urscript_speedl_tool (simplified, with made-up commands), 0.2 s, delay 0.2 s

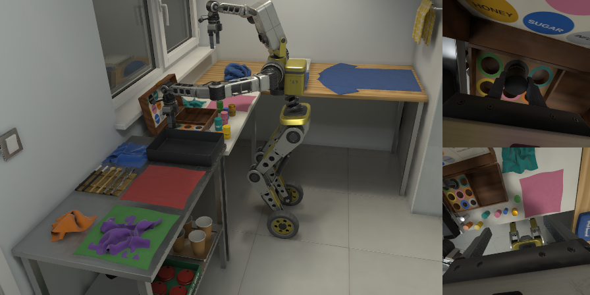R -64 525 2242, 0 100 0, 26 0 97, 110. L -323 882 1936, 0 100 0, 26 0 96, 41. Base. Camera 959, -3 48 88, 100 5 0

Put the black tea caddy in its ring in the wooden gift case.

right: speedl(in_tool([0.000, 0.000, 0.000, 0.00, 0.00, 0.00]), a=5)
right: rq_move(0)
left: speedl(in_tool([0.000, -0.001, 0.023, 0.00, 0.00, 0.00]), a=5)
left: rq_move(181)
set_base([0.000, 0.000, 0.00])
